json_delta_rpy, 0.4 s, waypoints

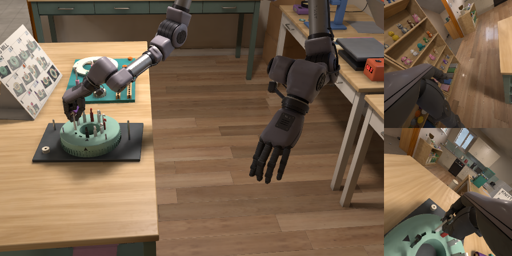R 587 -366 129, 7 -7 -100, 73 -68 10, 0, tips 14 40 124, 21 55 125, 5 45 62, -12 43 56, -28 40 51. L 592 424 327, 0 0 -100, -100 0 0, 96, tips 15 12 123, 26 -105 124, 5 -106 125, -16 -106 122, -40 -102 103. Base. Camera 1349 760 947, -67 -51 -55, -62 78 3

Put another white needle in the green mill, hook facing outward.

{"right": {"position": {"x": 0.4, "y": 0.7, "z": -7.4}, "rotation": {"roll": -0.2, "pitch": -0.6, "yaw": 0.0}, "thumb": {"thumb_x": 2.9, "thumb_y": 9.7, "thumb_z": -3.3}, "index": {"index_x": -1.0, "index_y": -10.8, "index_z": -4.6}, "middle": {"middle_x": 0.0, "middle_y": 0.0, "middle_z": -0.1}, "ring": {"ring_x": 0.1, "ring_y": 0.0, "ring_z": -0.1}, "little": {"little_x": 0.4, "little_y": -0.7, "little_z": -0.3}}, "base": {"forward": 0.0, "left": -0.1, "turn_left": 0.0}}
